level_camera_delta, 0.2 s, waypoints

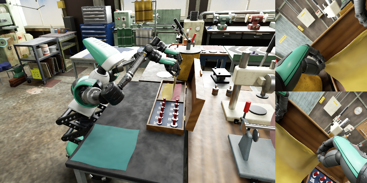R 211 420 986, 34 94 -9, 93 -35 -13, 0, tips 15 44 122, 23 56 125, 6 55 124, -10 43 56, -22 42 51. L 264 425 1171, 33 94 -9, -87 34 36, 0, tips 17 -44 122, 23 -57 125, 5 -54 123, -10 -43 56, -22 -41 51. Base. Camera 606, -2 47 88, 100 3 0

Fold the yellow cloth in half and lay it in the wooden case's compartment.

R529529492500500502500t502509497i498494498m499495498r500500500l501499501 L527530493500500502501t500491496i499508497m500504498r500500500l500500500 B500500500
